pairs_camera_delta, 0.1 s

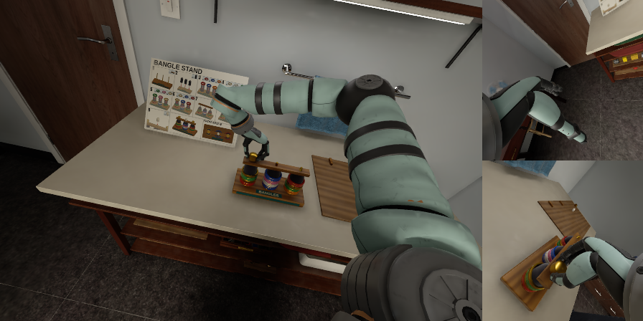R 40 -15 603, -14 74 66, 99 12 8, 20, tips 12 22 104, 17 54 105, 3 55 105. L -480 209 -9, -14 74 66, 58 60 -55, 81, tips 13 10 103, 18 -89 104, 3 -90 105. Base. Head -37 31. Camera 522, 14 -74 -66

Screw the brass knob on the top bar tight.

R: position x=+0 y=+0 z=+0 rotation rx=-3.8 ry=+19.9 rz=+17.8 grip=-15 thumb thumb_x=+2 thumb_y=+16 thumb_z=-4 index index_x=-1 index_y=-11 index_z=-3 middle middle_x=+0 middle_y=-4 middle_z=-2 | L: position x=+1 y=+0 z=+0 | base forward=+0 left=+0 turn_left=+0.0 | head pan=+0.1 tilt=+0.0
